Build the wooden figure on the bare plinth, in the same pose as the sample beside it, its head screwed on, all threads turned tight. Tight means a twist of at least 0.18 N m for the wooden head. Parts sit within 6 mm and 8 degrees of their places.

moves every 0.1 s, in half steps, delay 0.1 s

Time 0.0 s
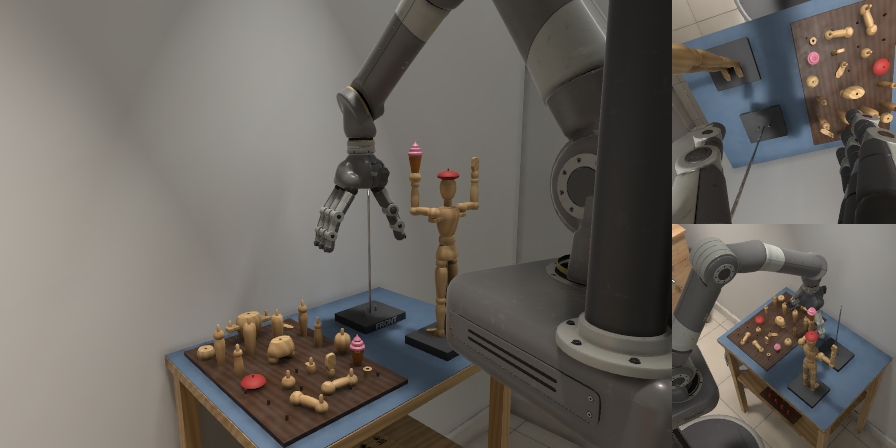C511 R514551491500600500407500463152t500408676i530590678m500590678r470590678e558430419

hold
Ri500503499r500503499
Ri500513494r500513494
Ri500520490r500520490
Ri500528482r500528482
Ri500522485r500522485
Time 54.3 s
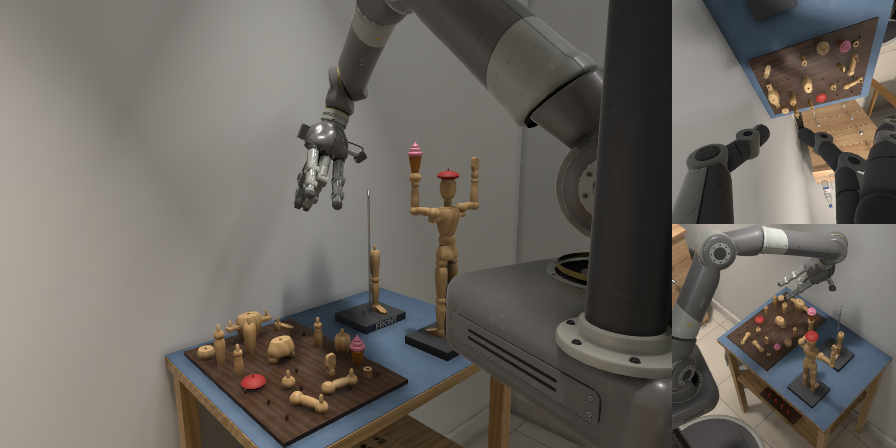C511 R480531495463591481534494406037t500468676i530623659m500529678r470622659e531441418

R408536455499504502500
R412548461
R427562473500502500500
R445576486498504499500
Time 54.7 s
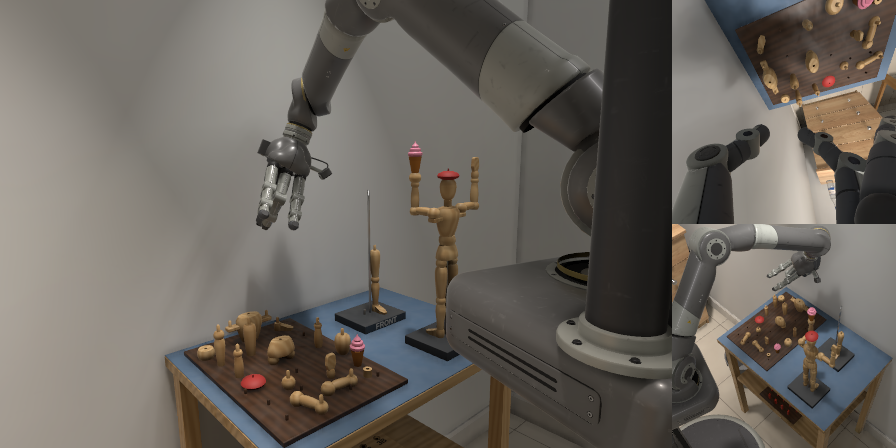C511 R460540486462591481532493406037t500468676i530623659m500529678r470622659e522445413

R473586505
R499594521499502502500
R519598535
R533596544501504503500
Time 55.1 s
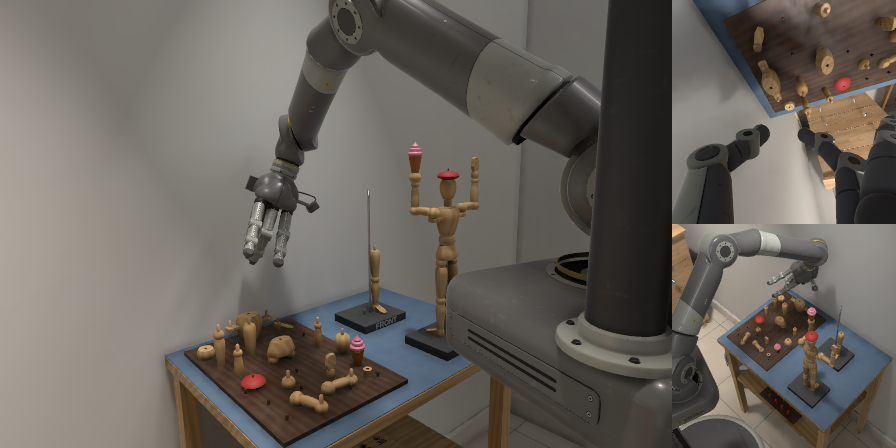C511 R455560488462590480531492405037t500468676i530623659m500529678r470622659e515455417

R537590544
R539582544500502500500
R532572541500502500500
R522564534
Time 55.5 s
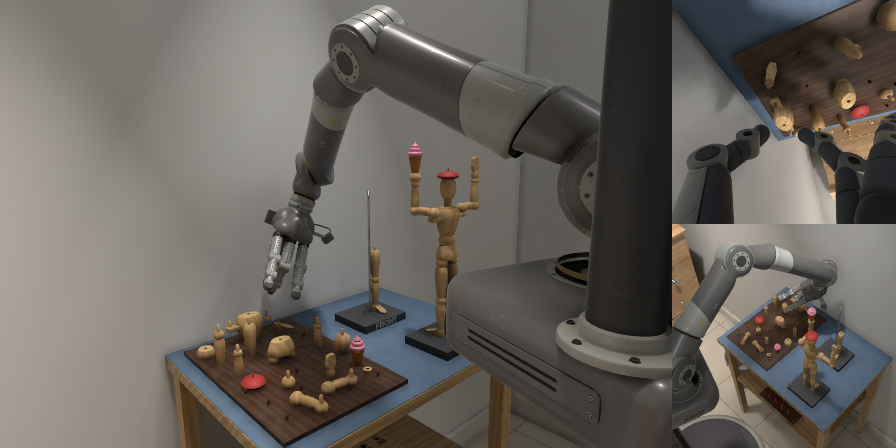C511 R463579498462590480529492405037t500468676i530623659m500529678r470622659e514466428

R511552523
R501538515
R498524510
R498514506
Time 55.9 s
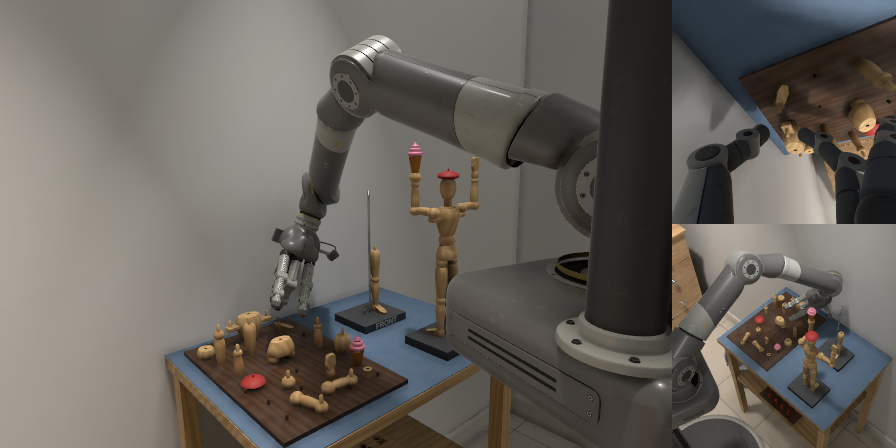C511 R464590502461590481529492405037t500468676i530623659m500529678r470622659e514475434

hold
hold
hold
R498508499500502500500t500504500i500502498m500495500r500502498
R498516499
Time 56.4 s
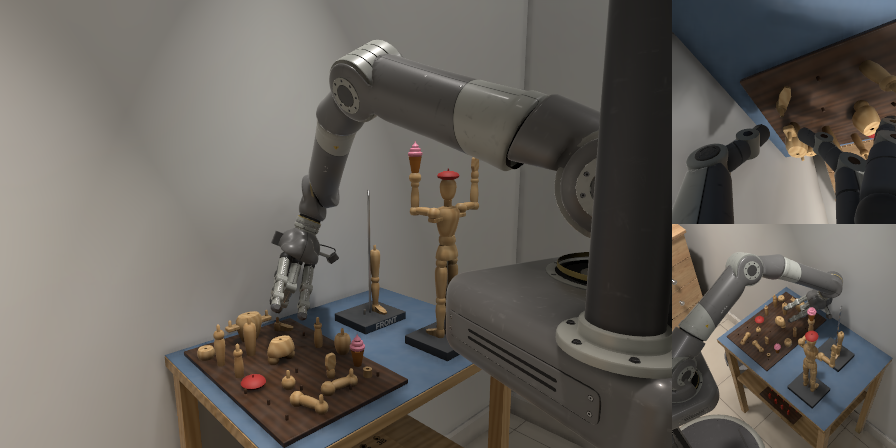C511 R464591503461590481528492404037t500468676i530623659m500529678r470622659e514477435

R500524500500502500500t500504500m500495500
R499526502500504500500t500504500m500495500r500503497
R500526500t500504500
R500522500t500504500
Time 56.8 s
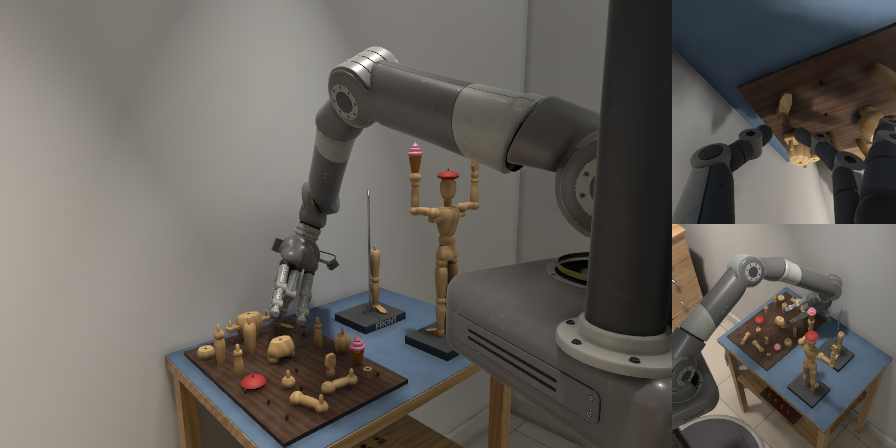C511 R464595503461590482526492404028t500472675i530622660m500524678r470621660e513479436

R500518500t500502500m500497499r500503497
R500512500t500505499i500500499m500491497r500501499
R502506501t500501500i500503497m500498499r500504496
R502502501t500503499i500502498m500495499r500503497
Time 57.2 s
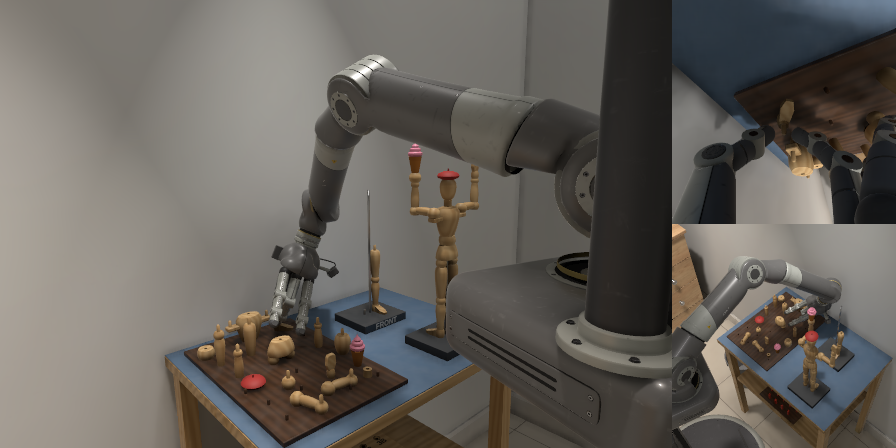C511 R463600503461590482526492404020t500476675i530621660m500519677r470620661e513482437

Rt500499501i500505496m500505502r500505496
Ri500505496r500503497
Rt500499501
Rr500505496
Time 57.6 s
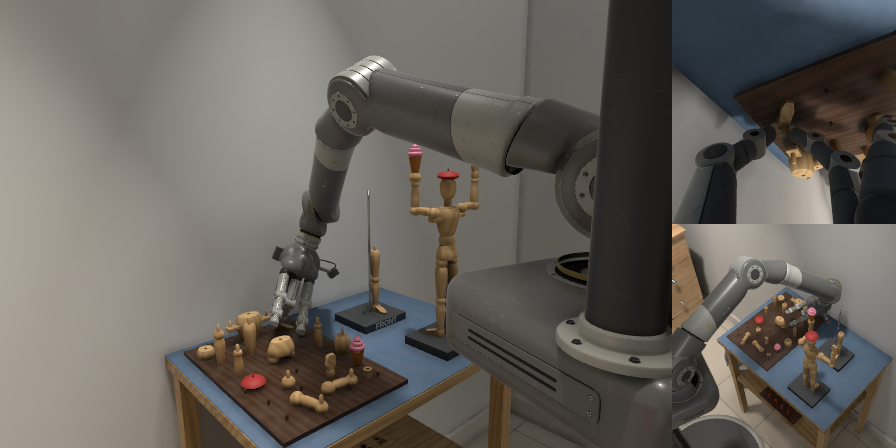C511 R464600503461590482526492404019t500477676i530621660m500519678r470620661e513482437

Rt500504500m500496500
Rt500505500i500501499m500495500
Rt500505500m500495500
Rt500505500m500495500r500502498
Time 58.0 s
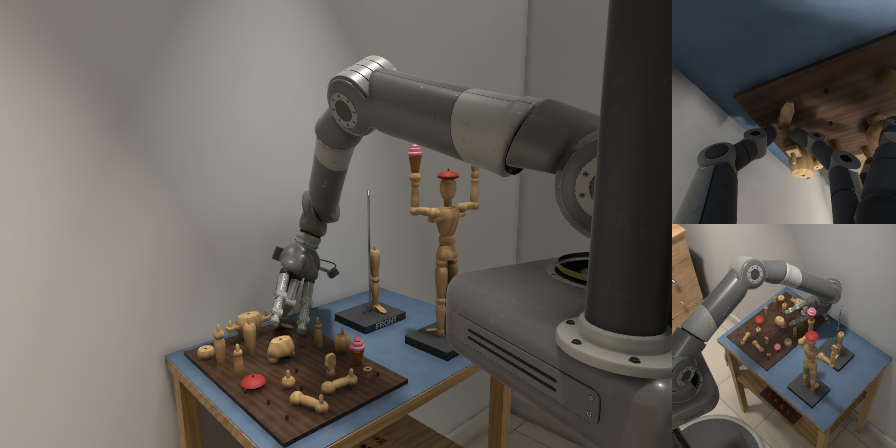C511 R464600503461590482526492404016t500479676i530624657m500518678r470622659e513482437

Rt500505500m500495500
Rt500505500m500495500
Rt500505500m500495500
Rt500505500m500495500
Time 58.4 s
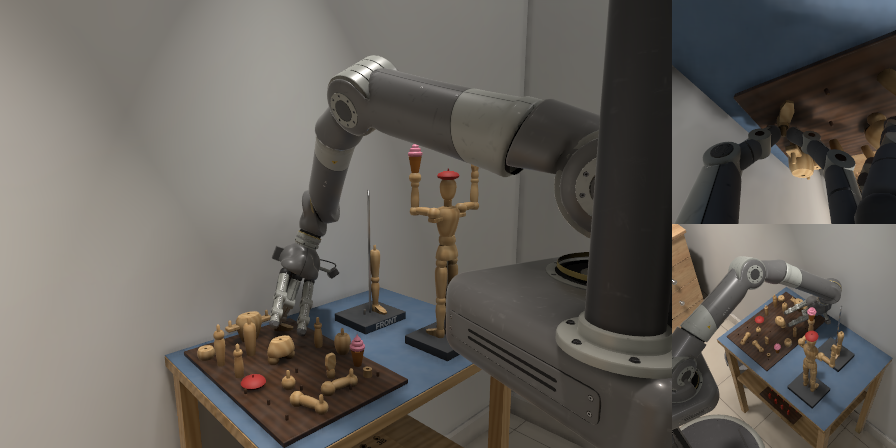C511 R464600503461590482526492404005t500484676i530625657m500513678r470622660e513482437

Rt500503499i500499501m500495498
Rt500506497i500495504m500489495r500499501
Rt500509495i500493506m500485492r500495504
Ri500493506r500492507
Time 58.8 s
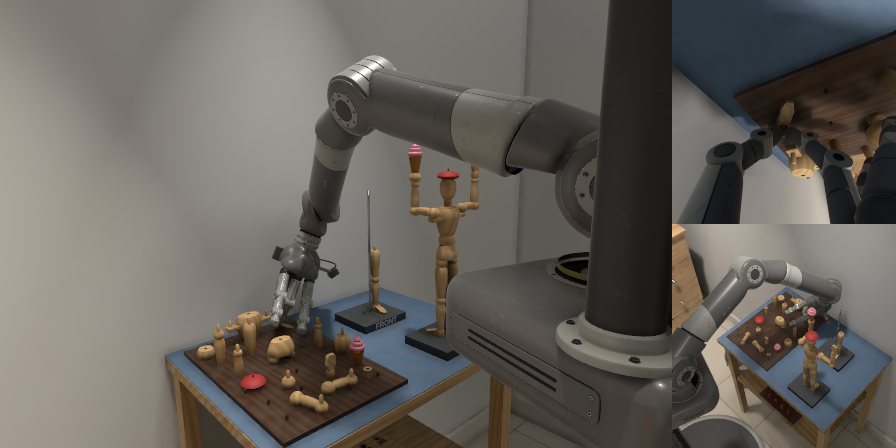C511 R464600503461590482526492404002t500486676i530622659m500511678r470621661e513482437

Rt500510496i500492506m500485493r500491507
Ri500492506m500485494r500492506
Ri500492506r500494504
R500498500i500492505r500497502
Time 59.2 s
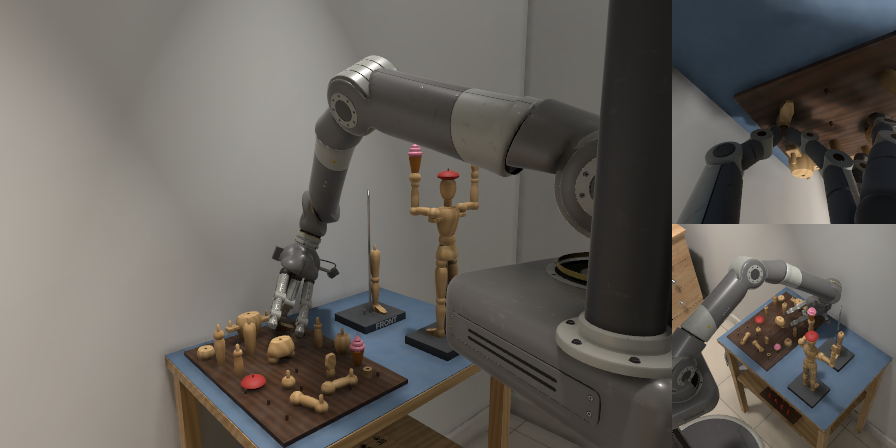C511 R464600503461590482526492404001t500486675i530613666m500511678r470610669e513482437

R500482500i500492505
R501464498500498500500
R505448498500488500500i500493504r500502499
R510442495500478500500
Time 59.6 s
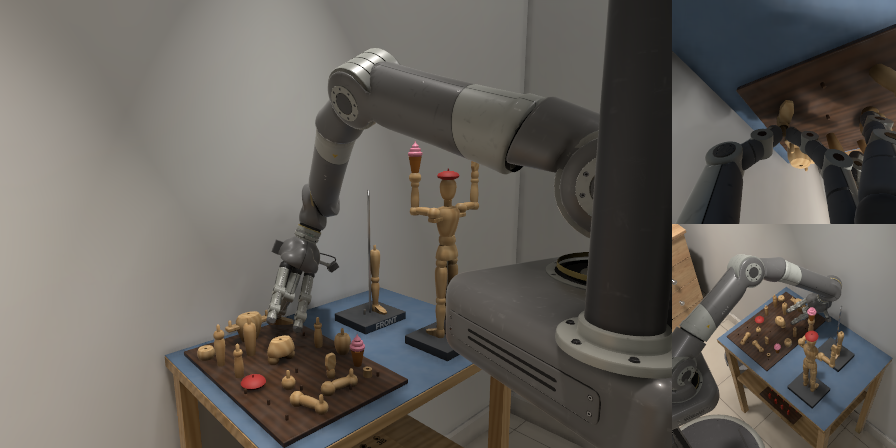C511 R464595503461590481528492404001t500486676i530605672m500511678r470606672e514479436

R515442495500470500500
R521448491498466499500i500496502
R526456488498464499500
R527462484500462500500
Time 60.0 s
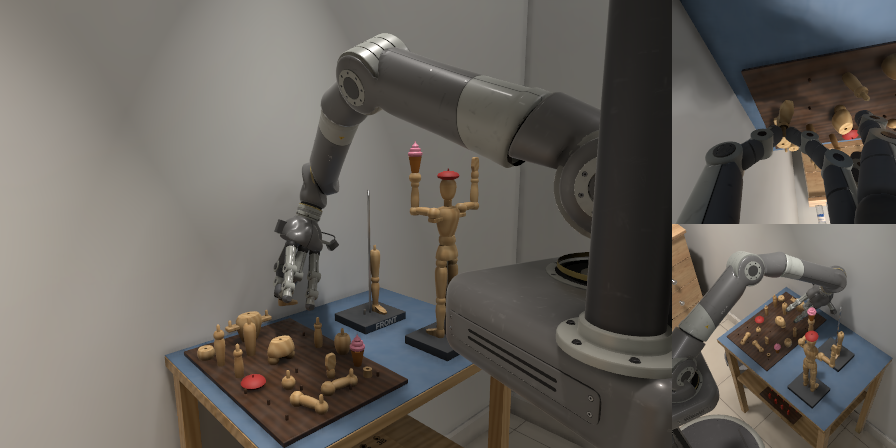C511 R468583501466590473549492413001t500486676i530599675m500511678r470608670e517474436

R528468483500462500500i500498501
R528472483498462499500
R528478483499462497500
R528480483498462499500
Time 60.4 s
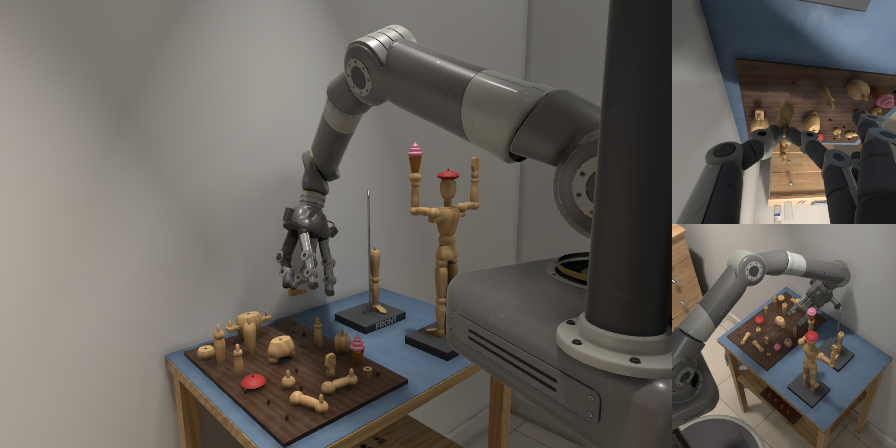C511 R474576497475590465571492430001t500486676i530597676m500511678r470608670e520471437

R528482481498462499500
R528486481500464500500
R527488480500464500500
R527490480499462497500
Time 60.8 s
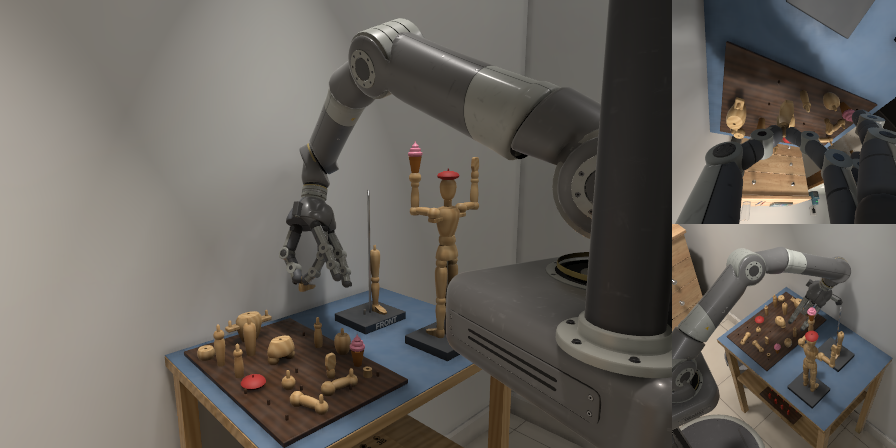C511 R481572493486590460588493453001t500486676i530597676m500511678r470608670e522468437

R527490480499462497500
R525492479500462500500
R525494479500464500500
R525496479498464499500
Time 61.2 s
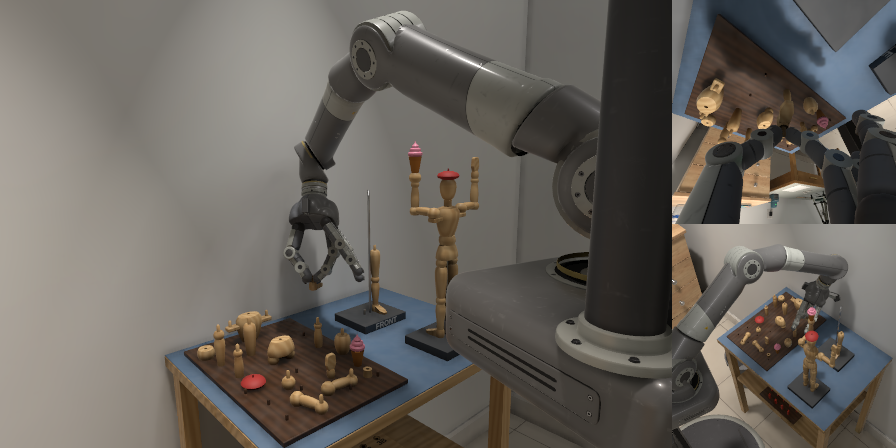C511 R487570488498591458598492480001t500486676i530597676m500511678r470608670e522465435

R524498477499462497500
R524498477501462498500
R524496477500464500500
R523498479500464500500
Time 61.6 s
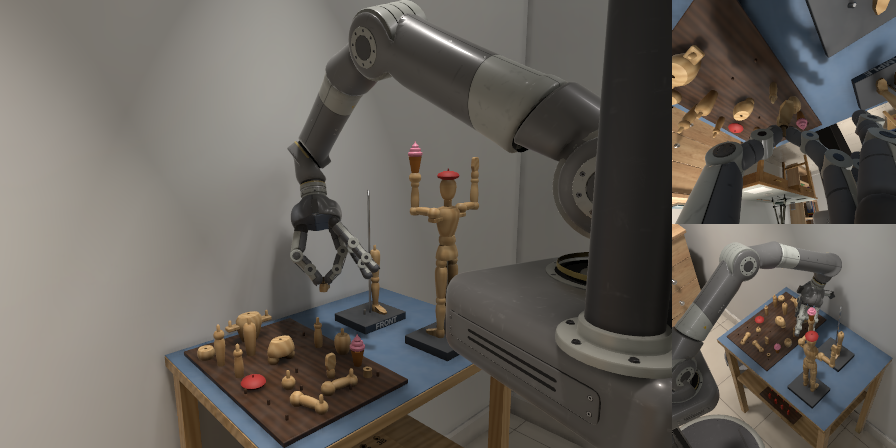C511 R492570483511591459599492508001t500486676i530597676m500511678r470608670e522462433

R523500479501464498500
R524500477501462498500
R523502477500462500500
R524502477498464499500
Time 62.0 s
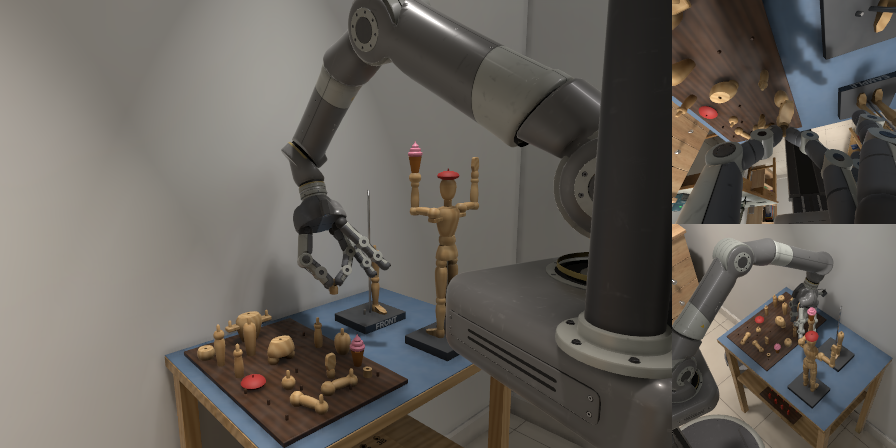C511 R498570478522591464593492536001t500486676i530597676m500511678r470608670e522457428

R524502477499464497500
R523504479501464498500
R524504477500464500500
R524506477500462500500
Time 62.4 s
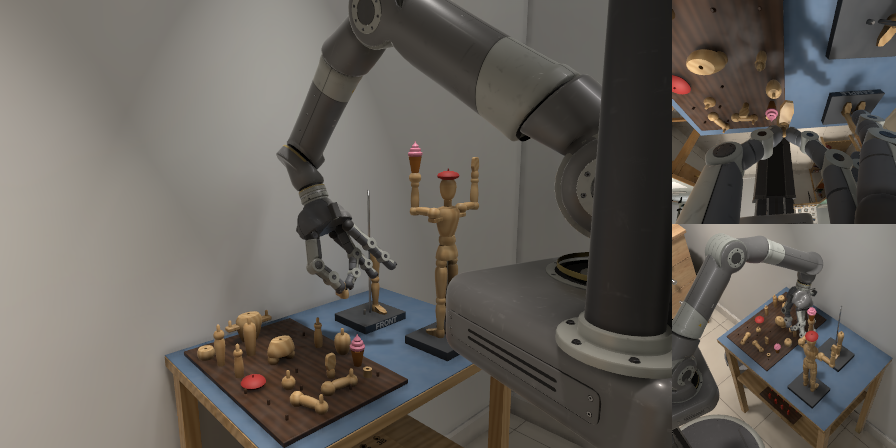C511 R503571474531591471579492560001t500486676i530597676m500511678r470608670e522453424

R525508477500462500500
R524508477500464500500
R523508479500464500500
R525510479500464500500
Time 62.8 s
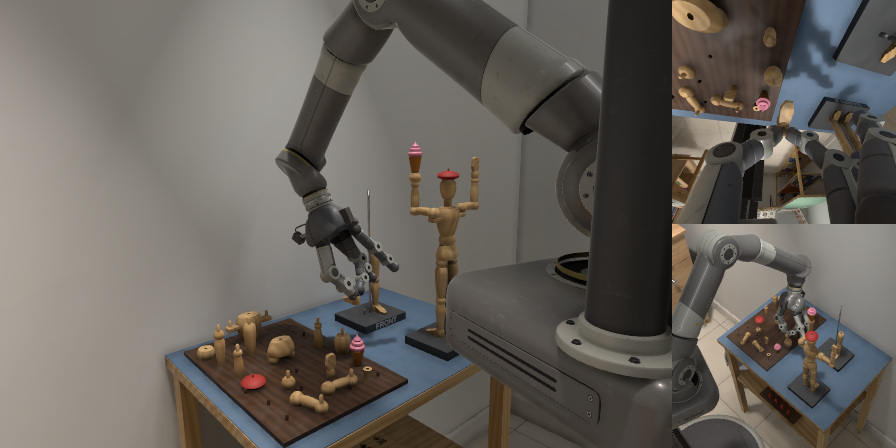C511 R508572469538591481559492580001t500486676i530597676m500511678r470608670e523447418

R525512477501464498500
R525514479503462499500
R526518482500462500500
R526520486500464500500
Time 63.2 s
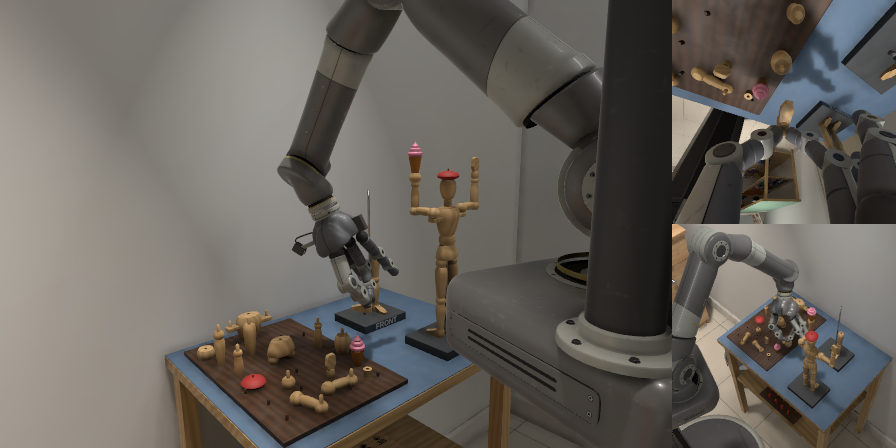C511 R514575465542591493534491594001t500486676i530597676m500511678r470608670e525443413

R524524492500464500500
R523528496500464500500
R519530505500464500500
R514532514500464500500
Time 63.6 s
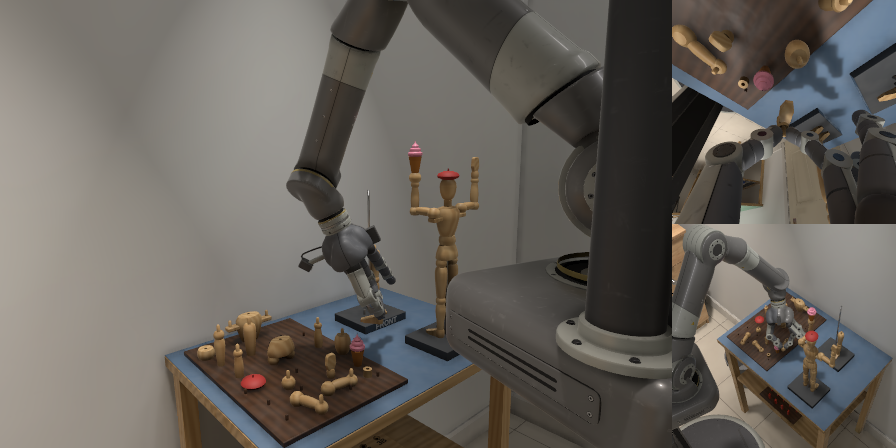C511 R519581464542591505507492599001t500486676i530597676m500511678r470608670e526441411

R509532521500464500500
R504532525502464501500
R500530530502462501500
R496530535500462500500
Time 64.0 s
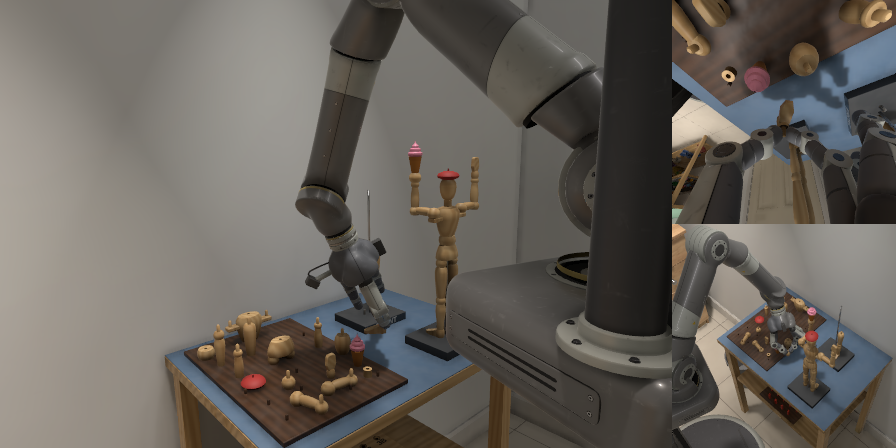C511 R521588469539591516479492597001t500486676i530597676m500511678r470608670e524443412

R493528536500466500500
R491526537501470503500
R488520534501474503500
R487516529502478501500
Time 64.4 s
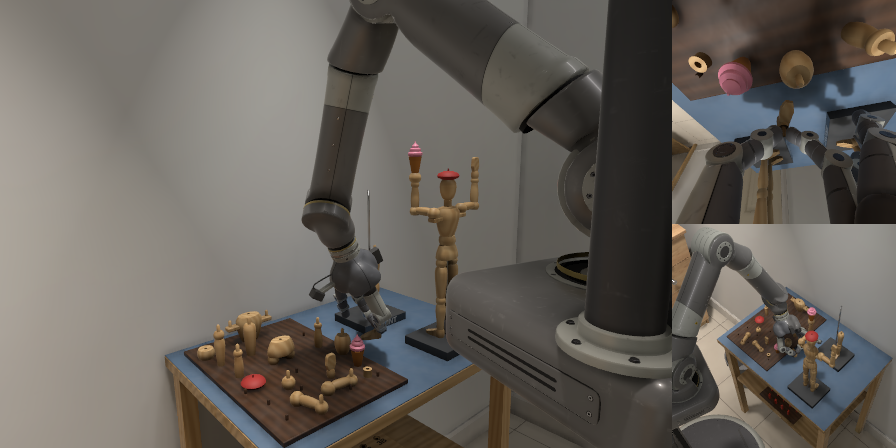C511 R519595477533591525455492589001t500486676i530597676m500511678r470608670e521447415

R487512523500482500500
R487508517500488500500
R492502510502494501500
R494500504502496501500
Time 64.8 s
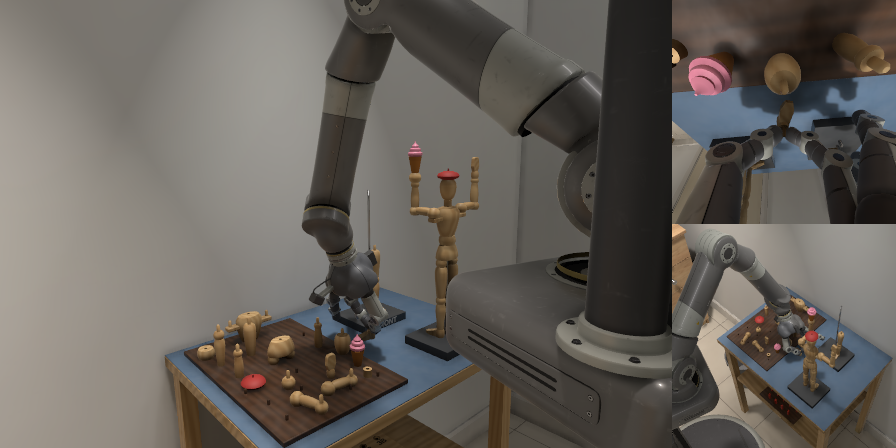C511 R516597482530591529445492583001t500486676i530597676m500511678r470608670e520449417

R497500501
hold
hold
hold
R502504501
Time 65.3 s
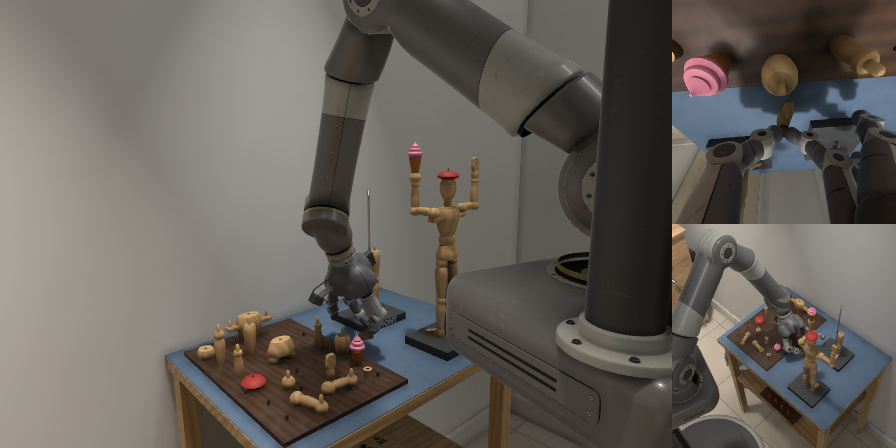C511 R516597482530591530444491582001t500486676i530597676m500511678r470608670e520450417

R502506501
R502508501
R500508500
R500508500
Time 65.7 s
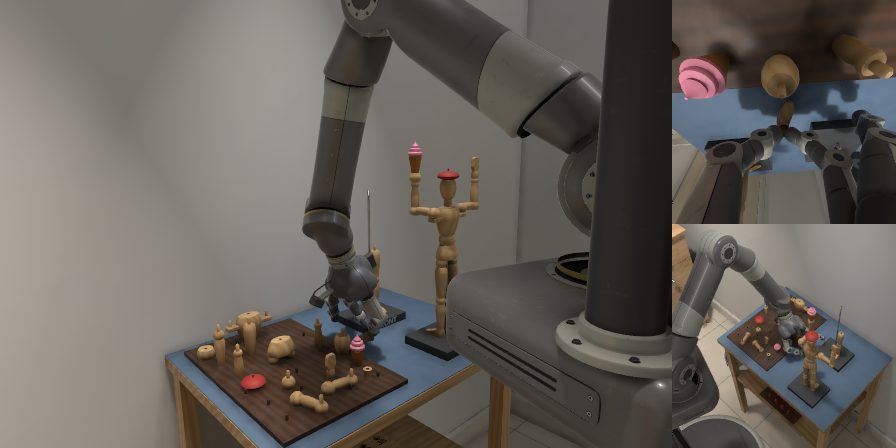C511 R516599482530591530444491583001t500486676i530597676m500511678r470608670e519451417

R500508500
R500510500
R500512500
R500512500
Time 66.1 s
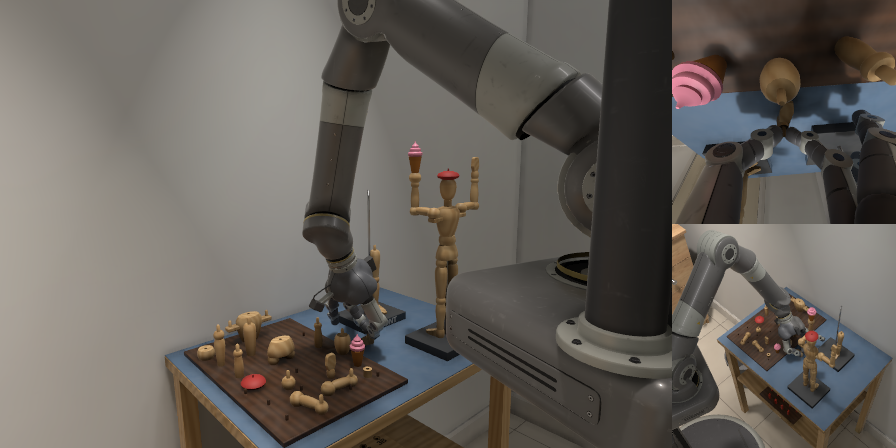C511 R516601482530591530444491583001t500486676i530597676m500511678r470608670e518452418

R500510500
R500506500
hold
hold
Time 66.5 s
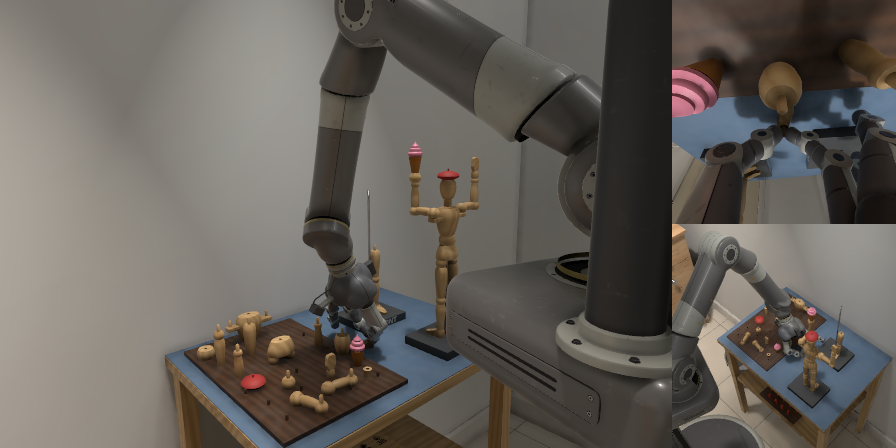C511 R516602482530591530444491583001t500486676i530597676m500511678r470608670e517453418

Rt500507498i500499500m500488495
Rt500502499m500496498
Rt500499500i500501500m500501500
Rt500498500i500501500m500502500
Rt500497500m500503500
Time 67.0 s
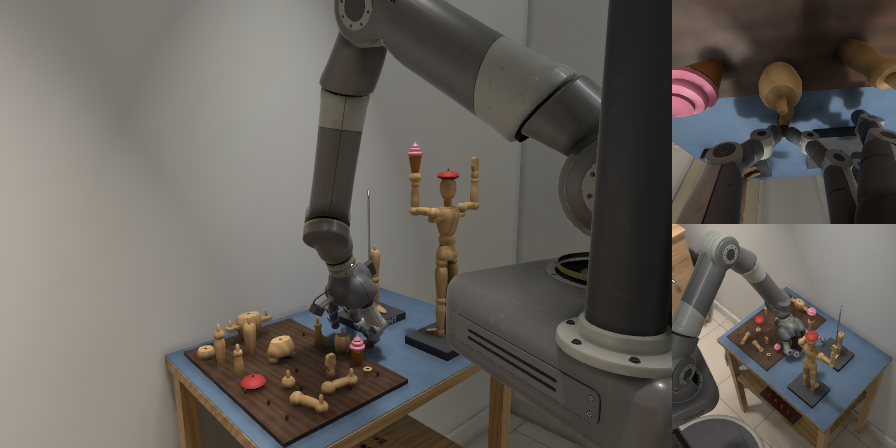C511 R516602482530591530444491583003t500486676i530597676m500512678r470608670e517453418

Rt500496500m500504500
Rt500492500i500513492m500508500r500508494
Rt500494500i500520487r500512491
Ri500520487r500512490
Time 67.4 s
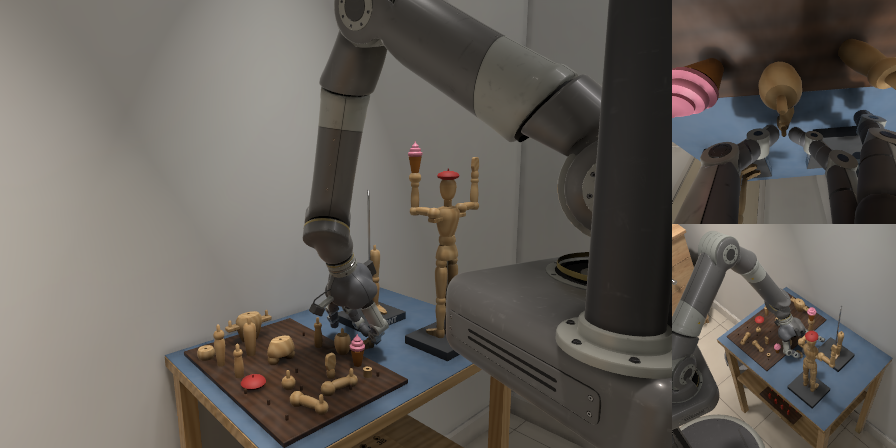C511 R516602482530591530444491583014t500480676i530603673m500518678r470611668e517453418

Rt500498500i500516489m500502500r500509493
Ri500510492r500507494
R494490493500506500500
R484480490501514498500i500503497
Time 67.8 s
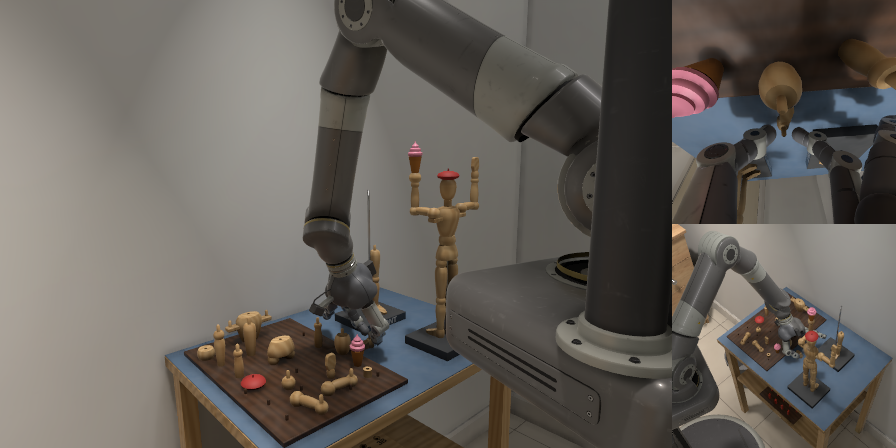C511 R516602482530591530445491583020t500477676i530622660m500521678r470623658e517453418

R478466490503522499500i500505496
R477458494501528496500e508488495
R479454494501532496500i500503497
R482454498501536496500
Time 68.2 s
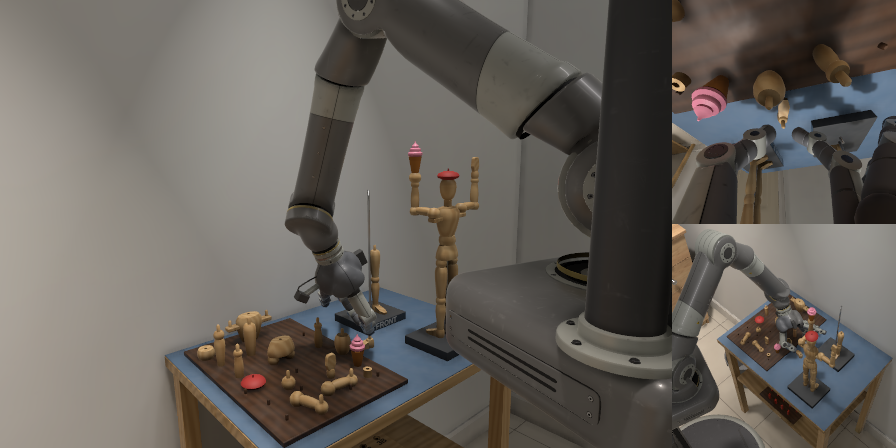C511 R511594480536590525460491591021t500477676i530625657m500521678r470625657e518451416

R484454498500538496500
R485456501500538496500
R489460502500538494500
R491462501498536493500
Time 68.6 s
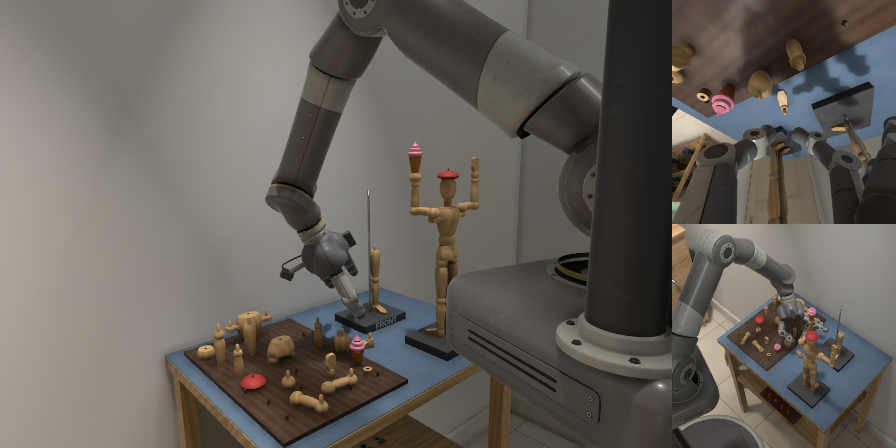C511 R508584479545588514488491599021t500477676i530625657m500521678r470625657e518451416

R494462498498536495500
R500462496500538496500
R508470490500538496500
R515484482498538495500
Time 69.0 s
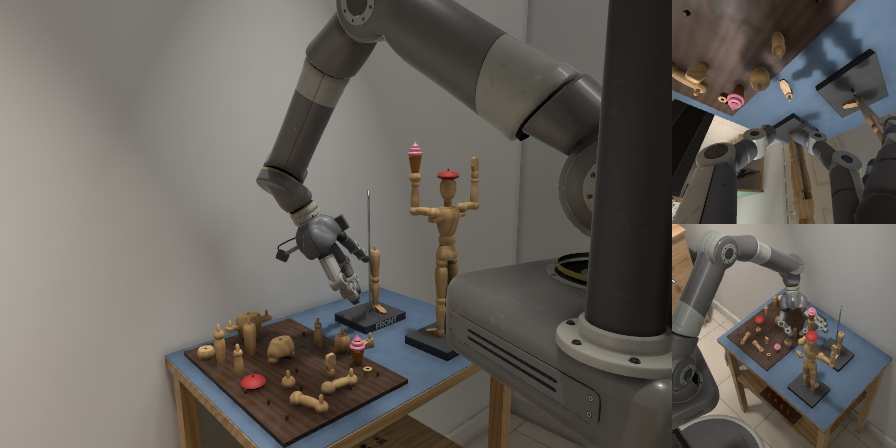C511 R507576478550587500516491598021t500477676i530625657m500521678r470625657e518452417

R522502480498536495500
R525516484498536495500
R525528490497538497500
R523534496497538497500
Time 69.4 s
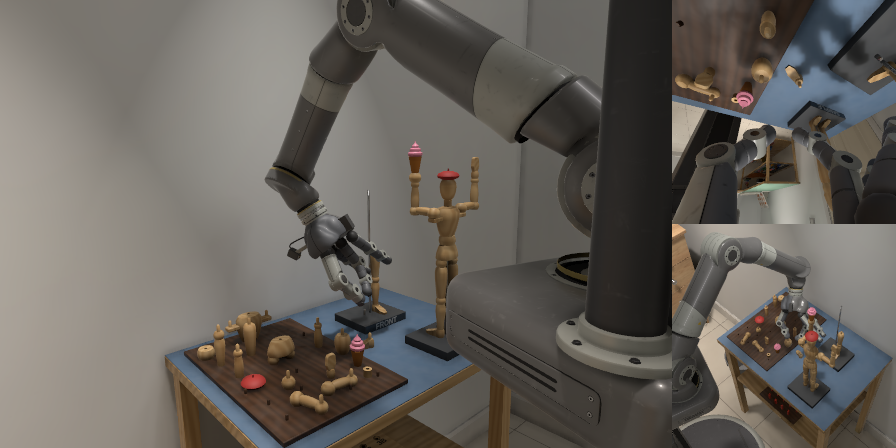C511 R512577474550585484543492590021t500477676i530625657m500521678r470625657e518454420

R519538505495536496500
R517540513497536497500
R513540524497536497500
R509536529496532499500
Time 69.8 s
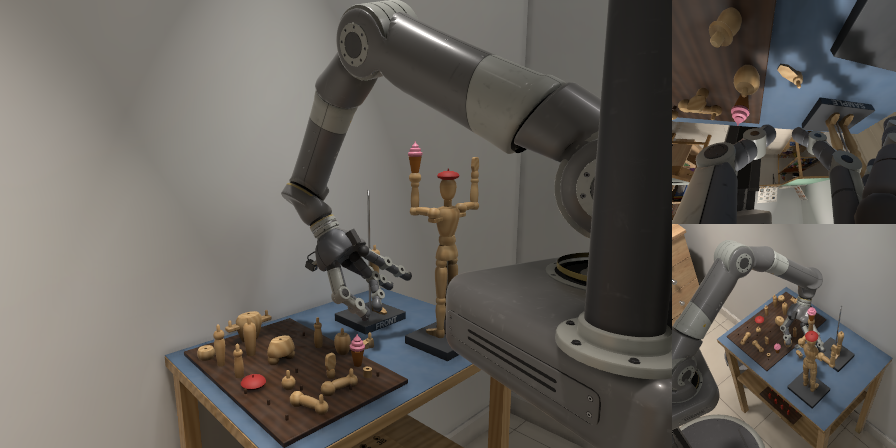C511 R516585475546583468566492575021t500477676i530625657m500521678r470625657e517463428

R503532531498526499500
R500526530498522499500
R497520525498518499500
R497516520500512500500
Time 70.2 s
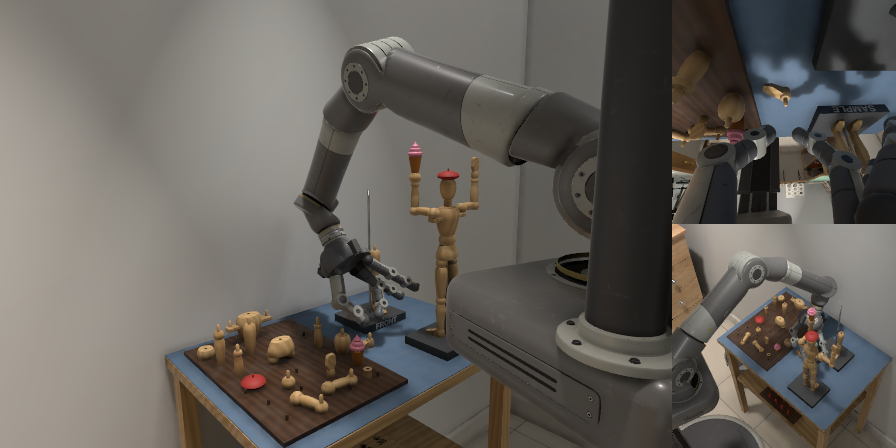C511 R516592481540581458579493560021t500477676i530625657m500521678r470625657e519474438

R498508512500506500500
R500502506
hold
hold
